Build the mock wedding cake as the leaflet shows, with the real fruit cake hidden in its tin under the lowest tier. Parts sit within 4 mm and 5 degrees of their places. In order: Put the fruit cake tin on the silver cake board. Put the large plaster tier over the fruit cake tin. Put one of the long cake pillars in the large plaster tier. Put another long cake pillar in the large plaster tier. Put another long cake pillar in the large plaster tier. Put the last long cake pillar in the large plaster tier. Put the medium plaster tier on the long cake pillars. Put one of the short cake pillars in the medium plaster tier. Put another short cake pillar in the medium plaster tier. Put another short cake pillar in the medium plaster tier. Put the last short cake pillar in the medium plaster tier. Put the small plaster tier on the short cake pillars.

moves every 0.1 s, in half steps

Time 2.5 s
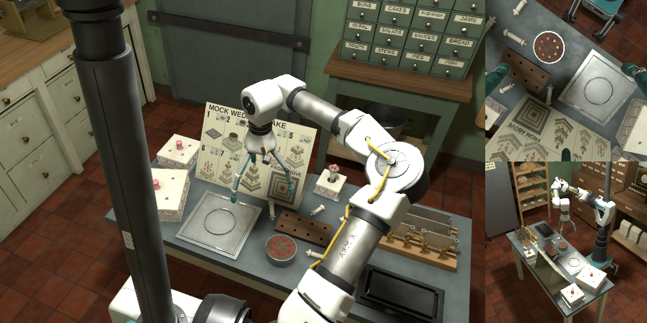C545 R509709435500600500407500537175t500404700i583548700m417548700e567632367

R498498498
R499502496500498500500t500506500i495497500m505497500
R503510493500492500500t500512500i490494500m510494500
R506522489500486500500t500512500i490494500m510494500
R511534484500480500500t500511500i491495500m509495500
R515544479500474500500t500511500i490495500m510495500
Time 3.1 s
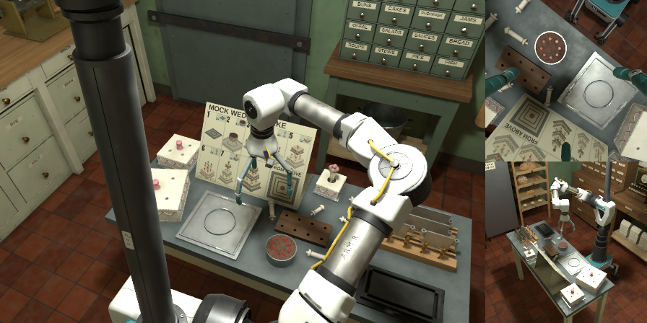C545 R510712433500600500405500531152t500418700i571541700m429541700e569633366

R520554474500468500500t500511500i490495500m510495500
R523564470500462500500t500511500i491495500m509495500
R525568467500458500500t500501500i499499500m501499500
R527572467500456498500t500507501i491494501m509494501
R527572467500456498500t500502500i498499500m502499500
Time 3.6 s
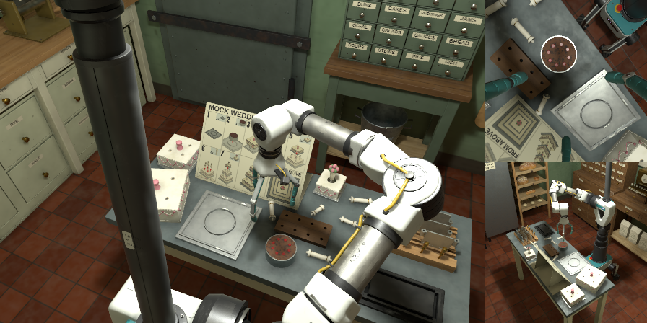C545 R515725428500600500400500506127t500430700i560535700m440535700e576640364

R526574465500456498500t500503499i497498499m503498499
R526572465500458500500t500503500i496498500m504498500
R526574465500456500500t500512500i483490500m517490500
R527574467500456500500t500501500i501500500m499500500e533540480
R525576469500460500500t500496499
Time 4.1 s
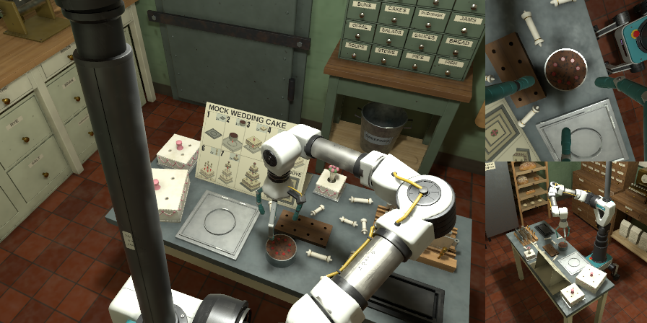C545 R521740421500600500403500475099t500441700i547527700m453527700e583649360

R522574472500464500500i510506499m490506499
R516570477500472500500
R511562484500480500500
R504550489500488500500
R501538494
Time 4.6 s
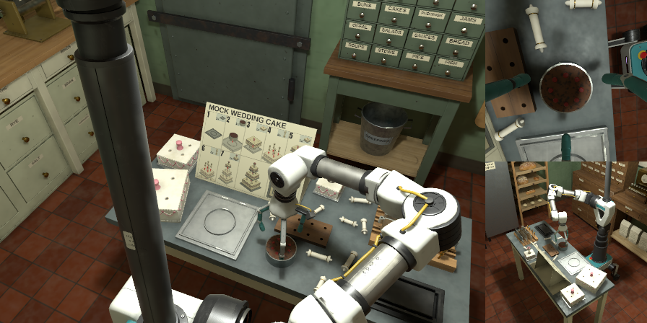C545 R525754417500600500410500457119t500434699i557533699m443533699e587656359

R497526496
hold
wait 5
R496496499
hold
hold
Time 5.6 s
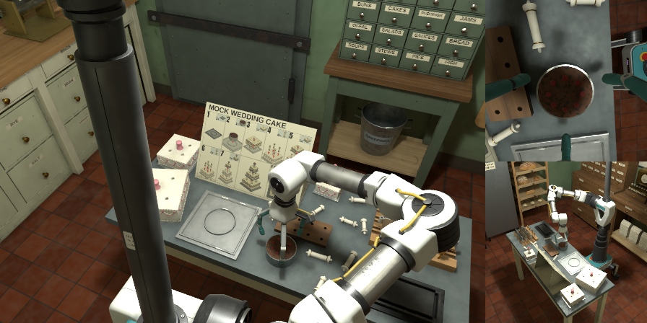C545 R525758416500600500410500456119t500434699i557533699m443533699e587658359

hold
R498510500
R500524500502500500500
R500538500
R500546500
R498542500e496516511
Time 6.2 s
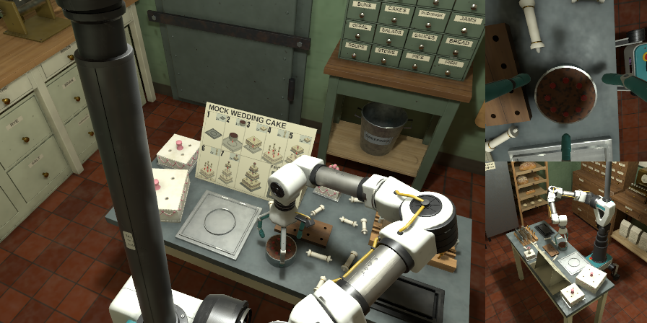C545 R525763417500600500410500456119t500434699i557533699m443533699e587660360

R498534498e499514506
R496520499
R498510498
hold
hold
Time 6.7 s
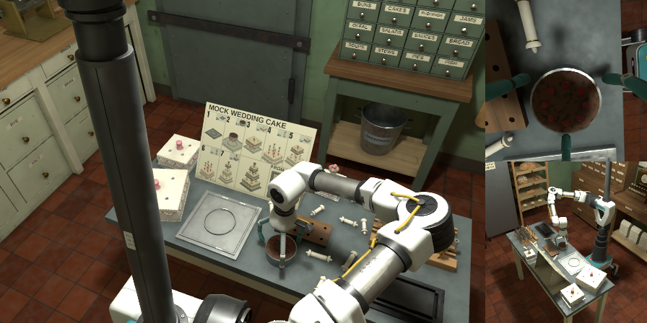C545 R525768417500600500410500456119t500434699i557533699m443533699e587662361

hold
Rt500504500i497498500m503498500
Rt500506500i495497500m505497500
Rt500506500i495497500m505497500
Rt500506500i495497500m505497500
Rt500506500i495497500m505497500
Rt500506500i495497500m505497500
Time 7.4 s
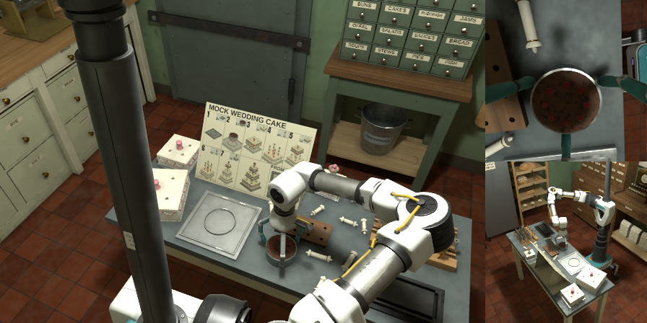C545 R525768417500600500410500456102t500443699i550529699m450529699e587662361

Rt500506500i495497500m505497500
Rt500501500i495497500m505497500
Ri499499500m501499500
Rt500509500i489494500m511494500
Rt500519499i479488498m521488498
Rt500525497i471483496m529484496
hold
Rm528483496
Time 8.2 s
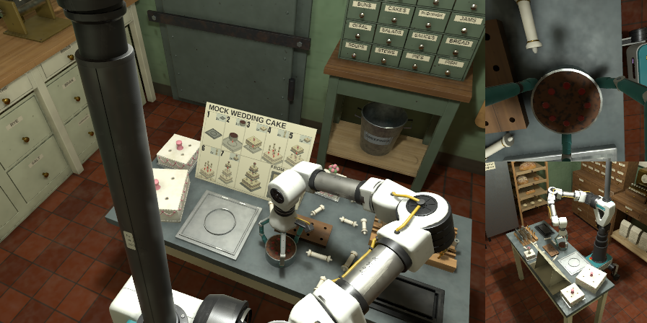C545 R525768417500600500410500456093t500448699i547527699m455527699e587662361

Rt500522498i471483496
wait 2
R496480499500500498500
R490462502
R472446515
R449442531
R421452550
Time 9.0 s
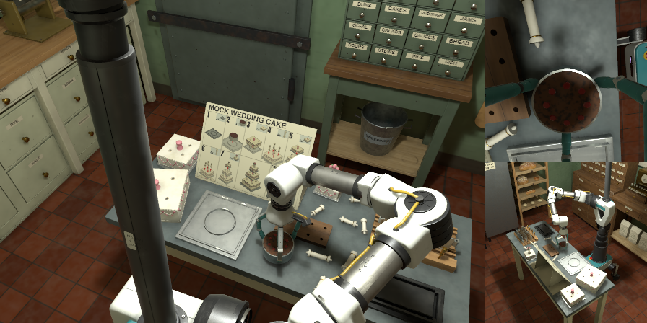C545 R522762419500600500410500456093t500448699i547525699m453527700e585659363

R403464563t500521498i471486496
R390476570e417496583
R386484570t500520498i470488496m529482495e409498583
R384486571
R384486571
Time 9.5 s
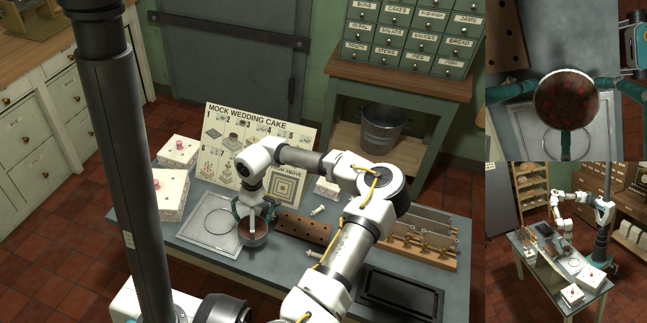C545 R501757433501600500410501456093t500449699i546526700m452527700e567657380

R384486571
R388488570
R395496565i471488496m531484495
R408508556
R436522539
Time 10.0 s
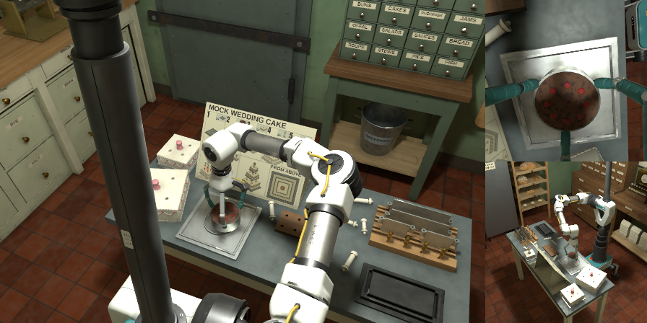C545 R480756447501600499410500456093t500449699i545526700m452527700e547661393

R461530523
R483524509
hold
Ri471489495m532484495
hold
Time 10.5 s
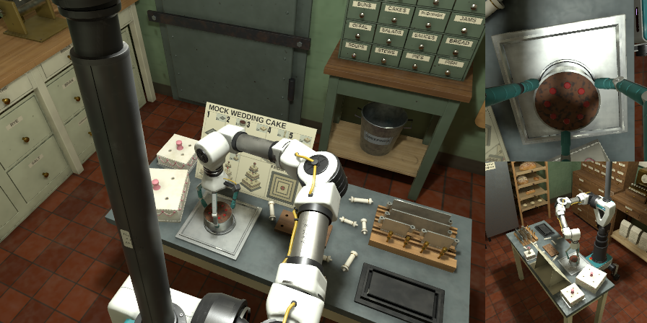C545 R475761450500600500410500456093t500450699i545527700m452527700e542664396

hold
R503488495502500502500
R505480495
R505478495
hold
